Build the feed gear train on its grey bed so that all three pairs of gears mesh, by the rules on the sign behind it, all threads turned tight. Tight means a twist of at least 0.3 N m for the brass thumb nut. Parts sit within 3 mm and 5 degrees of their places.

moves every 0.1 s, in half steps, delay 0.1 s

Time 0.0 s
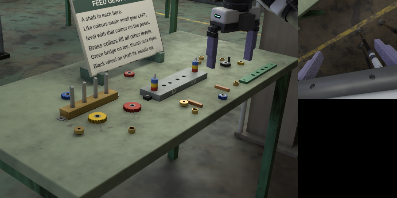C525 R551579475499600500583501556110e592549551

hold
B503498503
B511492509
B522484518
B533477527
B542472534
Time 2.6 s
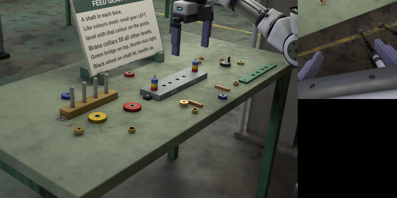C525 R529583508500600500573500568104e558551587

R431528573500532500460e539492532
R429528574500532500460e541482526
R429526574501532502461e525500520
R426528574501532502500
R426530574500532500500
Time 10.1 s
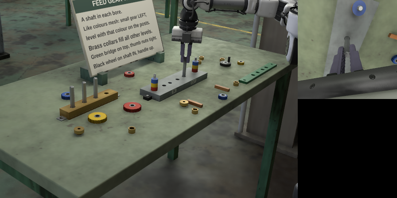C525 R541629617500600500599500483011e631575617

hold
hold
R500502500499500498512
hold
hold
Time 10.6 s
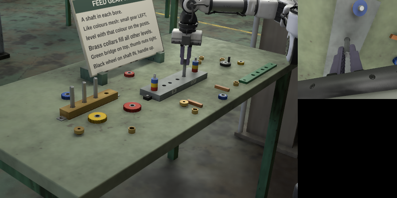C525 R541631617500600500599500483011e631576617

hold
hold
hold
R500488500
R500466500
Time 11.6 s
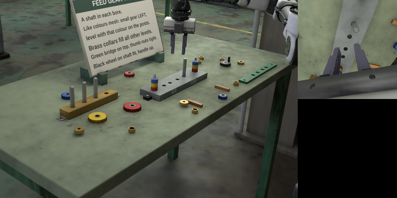C525 R530618610500600500599500483029e622569617

R410496434
R411498436
R411500436
R411500436
R410498434
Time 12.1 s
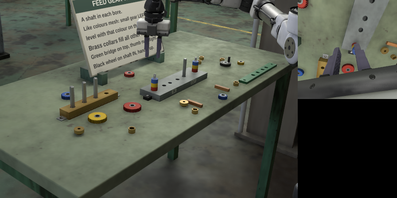C525 R506617593501600500599499483029e596566614

R410498434
R409498437501502502500
R409498437
R410498434
R411500436
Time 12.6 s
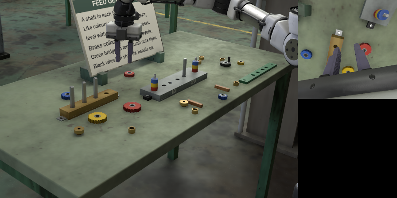C525 R481616575501600500598499482029e570565602

R412500438
R424504444
R445514459
R469514477
R487508491
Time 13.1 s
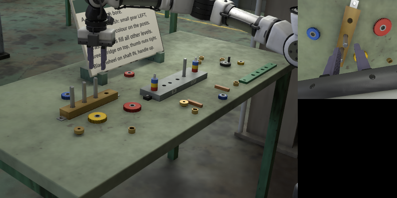C525 R462618561501600500598499482029e549567585

hold
hold
hold
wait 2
R499500503
hold
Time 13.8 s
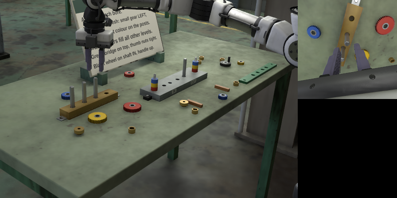C525 R461618560500600500598500482029e548568583

hold
hold
R500514500
R501532497498496501500
R501540497
R500540500
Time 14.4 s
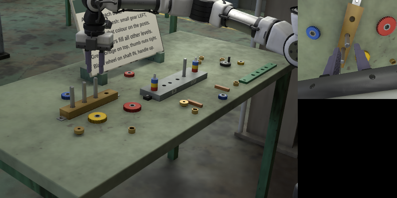C525 R461622560500600500599500483029e548569584

R500538500
R500534500500500500471
R500520500
R500508500
hold
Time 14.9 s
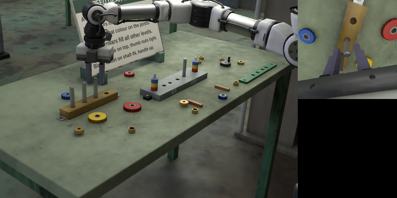C525 R461631560500600500599500484029e548574585

hold
hold
hold
hold
R500480500
R504460502
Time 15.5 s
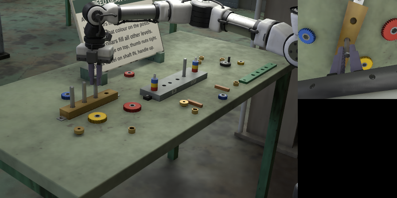C525 R461631560500600500599500484011e548574585

R524446515
R547446532
R566462548
R578484555
R583494556e576500563
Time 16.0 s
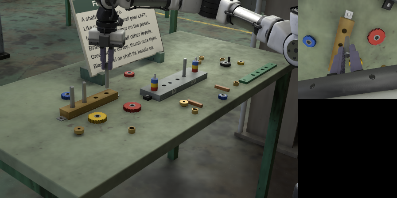C525 R472619568499600500599501484011e557567593

R585498557
R585500557
R585500557501500497500
R585498557
R585498557
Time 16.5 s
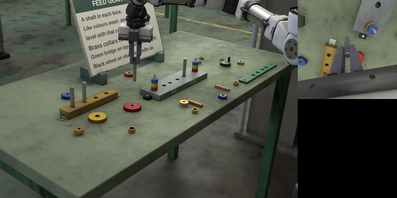C525 R495619583500600500599500484011e579567608

R583498556
R582500557
R582500557
R582498557
R582500557
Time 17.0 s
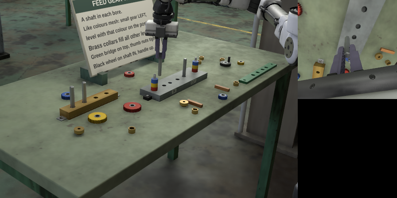C525 R518618599500600500599500484011e604567616

R577502553
R559508540
R538514526
R518512512
hold
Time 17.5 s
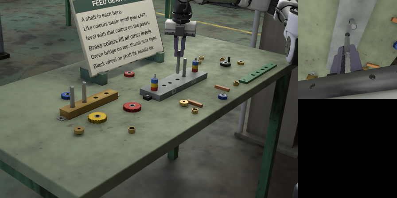C525 R534620610500600500599500484011e623569617

hold
hold
R499512498500500500505
R498524497
R498524497
R500520500
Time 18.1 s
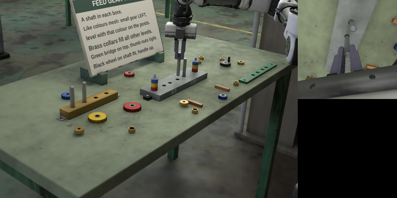C525 R534623609500600500599500484011e623571617

R500520500
R500522500
R500522500
R500522500
hold
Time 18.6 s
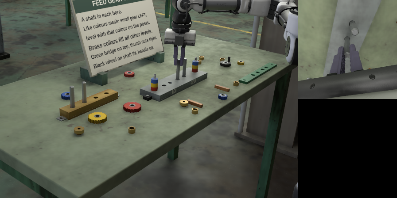C525 R534629609500600500599500484011e623574618

R500504500
hold
hold
R500502500500500500512
hold
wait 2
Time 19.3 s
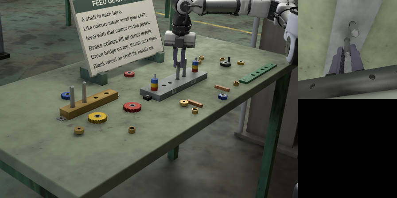C525 R534631609500600500599500484021e623574618

R500490500
R500470500
R489452490500500500506
R468440476
R446446461
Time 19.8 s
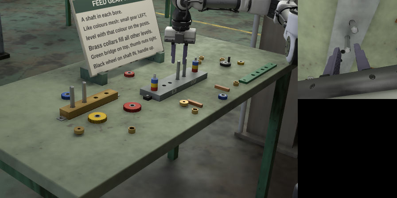C525 R533625609500600500599500484029e623571618

R430466450
R420486442
R418494439
R418498439
R418500439501502502500
